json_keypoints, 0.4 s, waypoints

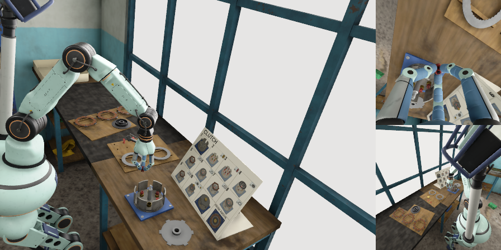R 372 -274 107, 0 1 -100, 100 -8 0, 9, tips 0 -12 146, 11 6 146, -12 6 146. Base. Camera -160 -1184 922, 56 68 -48, 81 -57 15
{"arm": {"points": [372.1, -275.2, 227.5, 357.2, -272.7, 107.5, 386.2, -274.9, 107.4], "thumb": [0.0, -12.0, 146.3], "index": [10.5, 6.2, 146.2], "middle": [-11.8, 6.3, 146.4]}, "base": [0.0, 0.0, 0.000]}

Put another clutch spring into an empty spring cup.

{"arm": {"points": [369.4, -355.1, 223.4, 358.6, -355.0, 103.5, 378.6, -355.1, 103.4], "thumb": [0.0, -8.2, 144.5], "index": [6.5, 3.7, 144.0], "middle": [-7.0, 3.2, 144.1]}, "base": [-0.1, -0.2, 0.000]}
